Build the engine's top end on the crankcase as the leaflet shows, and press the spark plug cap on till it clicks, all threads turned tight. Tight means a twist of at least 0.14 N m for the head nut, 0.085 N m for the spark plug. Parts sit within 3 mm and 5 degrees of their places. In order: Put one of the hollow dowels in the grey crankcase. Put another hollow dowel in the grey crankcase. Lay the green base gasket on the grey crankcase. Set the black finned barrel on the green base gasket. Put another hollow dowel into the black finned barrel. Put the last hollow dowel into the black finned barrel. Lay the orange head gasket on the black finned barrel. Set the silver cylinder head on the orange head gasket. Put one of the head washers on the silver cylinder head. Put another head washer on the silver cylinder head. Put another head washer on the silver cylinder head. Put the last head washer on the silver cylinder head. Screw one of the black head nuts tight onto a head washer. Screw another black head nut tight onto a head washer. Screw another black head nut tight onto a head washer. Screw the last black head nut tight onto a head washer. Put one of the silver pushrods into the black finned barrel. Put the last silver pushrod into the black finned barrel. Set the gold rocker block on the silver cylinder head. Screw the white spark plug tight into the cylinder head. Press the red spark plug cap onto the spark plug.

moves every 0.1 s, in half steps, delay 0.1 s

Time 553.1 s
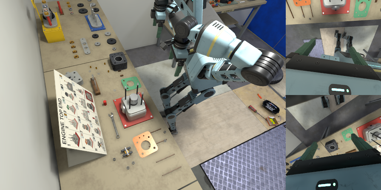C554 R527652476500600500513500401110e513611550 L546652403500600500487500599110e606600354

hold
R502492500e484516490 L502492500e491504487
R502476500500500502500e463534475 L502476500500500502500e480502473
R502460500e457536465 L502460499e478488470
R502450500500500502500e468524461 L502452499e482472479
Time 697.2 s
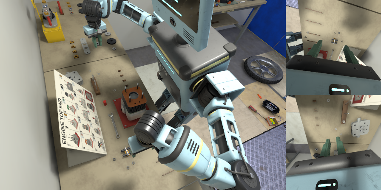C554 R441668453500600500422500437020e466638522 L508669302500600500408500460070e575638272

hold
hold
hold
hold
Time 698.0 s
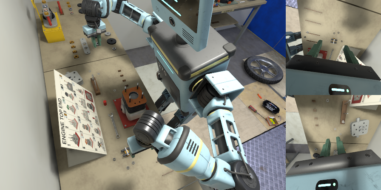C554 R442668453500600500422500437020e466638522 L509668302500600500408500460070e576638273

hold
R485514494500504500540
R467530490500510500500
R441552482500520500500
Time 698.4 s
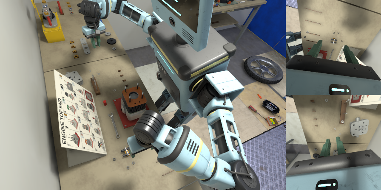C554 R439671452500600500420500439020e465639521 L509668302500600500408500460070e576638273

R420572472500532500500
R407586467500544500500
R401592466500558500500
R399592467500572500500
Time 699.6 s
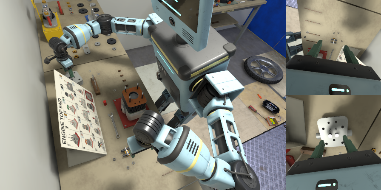C554 R394715437500600500434500575060e450655489 L509668302500600500408500460070e576638273

R498526500
R500518500
hold
hold
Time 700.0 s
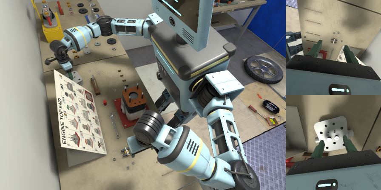C554 R394719437500600499437500578060e451657489 L509668302500600500408500460070e576638273

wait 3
R502502500
R504506501502500500500
R504512501
R502512500
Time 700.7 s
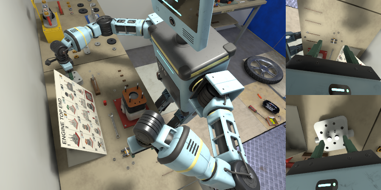C554 R394720437500600500437499578060e451657489 L509668302500600500408500460070e576638273

R500512500
R498512500
R500512498
R500512500
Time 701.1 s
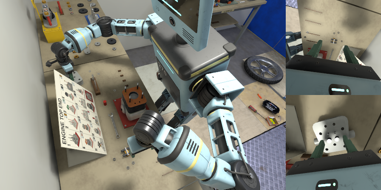C554 R394723437500600500437500578060e451659488 L509668302500600500408500460070e576638273

R500512500
R500512500
R500508500
hold
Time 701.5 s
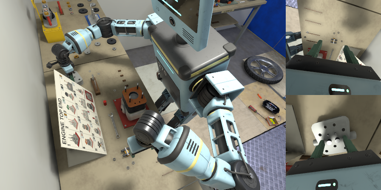C554 R394725437500600500437500578060e451660488 L509668302500600500408500460070e576638273

hold
R500500500500500500460
hold
hold
hold
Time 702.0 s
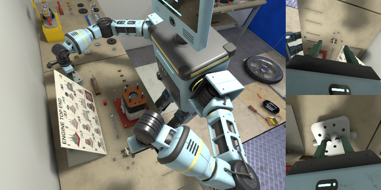C554 R394725437500600500437500578042e451660488 L509668302500600500408500460070e576638273

hold
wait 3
R500482500
R500460500
R499422498
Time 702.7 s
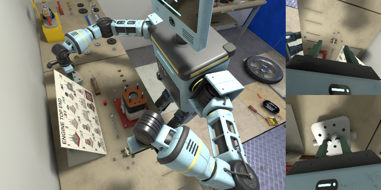C554 R395724437500600501437499578039e451660488 L509668302500600500408500460070e576638273

R500386498
R502376499
R502382499
R502402499
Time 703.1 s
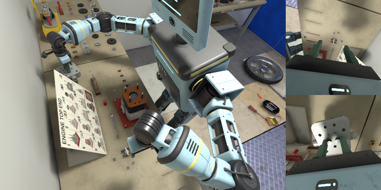C554 R394703437500600501437499578039e450651490 L509668302500600500408500460070e576638273

R500416500
R502438500500498500500
R502456499
R502476499
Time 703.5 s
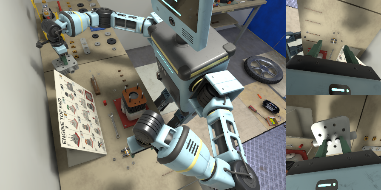C554 R394688437500600501437500577039e450644489 L509668302500600500408500460070e576638273

hold
hold
B499500500
B491500500
B476500500
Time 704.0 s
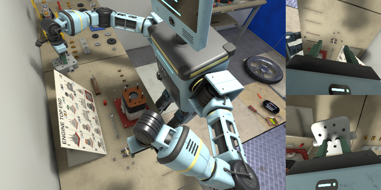C554 R394687437500600500437500577039e450643489 L509668302500600500408500460070e576638273

B460500500
B450500499
B447500499
B452500500
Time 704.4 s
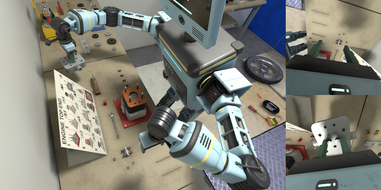C554 R411687445500600500437500578039e469643498 L525668309500600500408500460070e594638281

B463500500
B478500500
hold
hold
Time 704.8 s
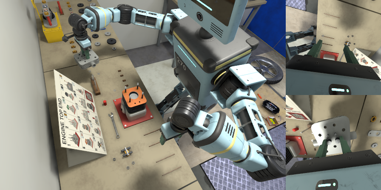C554 R425686451500600500437500578039e479643502 L539668315500600500408499460070e605638285

hold
hold
hold
hold
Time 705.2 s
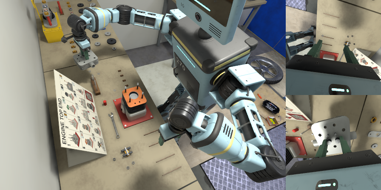C554 R423687450500600501437500578039e478643502 L537668315500600500408500460070e604638285

hold
hold
hold
hold
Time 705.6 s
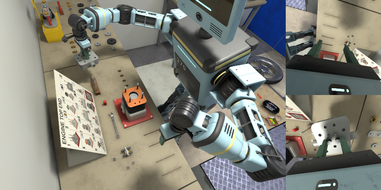C554 R423687450500600500437500578039e479643502 L537668315500600500408500460070e604638285

R517486490500498500500
R530482476500496500500
R551474459500490500500
R568470447500486500500
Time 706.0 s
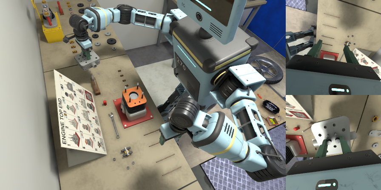C554 R427686447500600500435500576039e479643502 L537668315500600500408500460070e604638285

R579466437500482500500
R581466435500478500500
R584466434500474500500
R584466434500472500500e496476472
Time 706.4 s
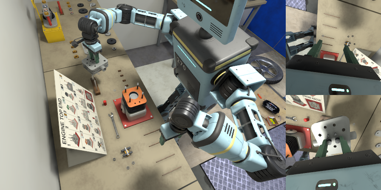C554 R444680433500600500425499566039e478641499 L537668315500600500408500460070e604638285

R582464433500468500500e498464467
R581464435500464500500e497468460
R582466433500458500500e499466454
R584470434500454500500e501460453
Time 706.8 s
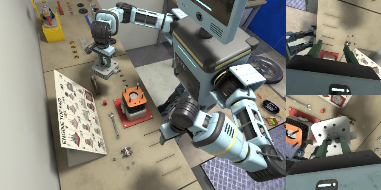C554 R459675421499600500412499548039e478637493 L537668315500600500408500460070e604638285

R580468435500450500500e504464451
R577470438500446500500e503478445
R569472445500442500500e503488443
R561478453500442500500e505486452
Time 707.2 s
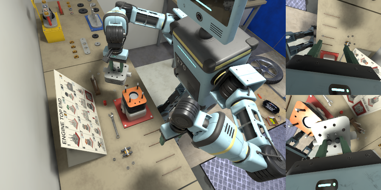C554 R478669405500600500400500507039e478630479 L537668315500600500408500460070e604638285

R549482460498446500500e509472463
R538486470500450500500e509474471
R525490483500462500500e506484483
R512494493500474500500e502496492
